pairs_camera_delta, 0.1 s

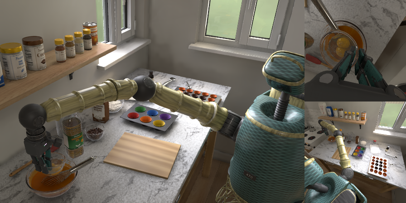R -409 244 1067, -5 84 54, -35 49 -80, 10. Base. Camera 913, 4 -88 -48

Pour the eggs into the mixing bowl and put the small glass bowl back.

position x=+0 y=-1 z=+0 rotation rx=+0.2 ry=+0.0 rz=+0.0 grip=-10 | base forward=+0 left=+0 turn_left=+0.0
